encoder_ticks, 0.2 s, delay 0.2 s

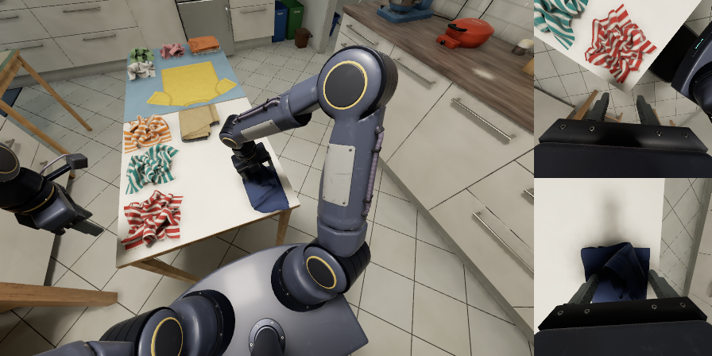R joints -14 33 6 107 -42 62 50, 421 -157 862, -1 -26 -96, -5 -96 26, 90. L joints -6 -2 -7 108 -21 74 -58, 348 293 1001, 0 0 -100, -89 -45 0, 49. Torso joints 440. Base. Head -23 57. Camera 37 -27 1441, 51 -21 -84, -39 -92 0
1887,2421,2122,3267,1573,2757,2620,90,1979,2022,1971,3282,1807,2896,1388,49,440,0,0,2048,1789,2692

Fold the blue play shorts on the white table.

1857,2434,2099,3260,1538,2807,2644,90,1979,2022,1971,3282,1807,2896,1388,49,440,0,0,2048,1789,2692
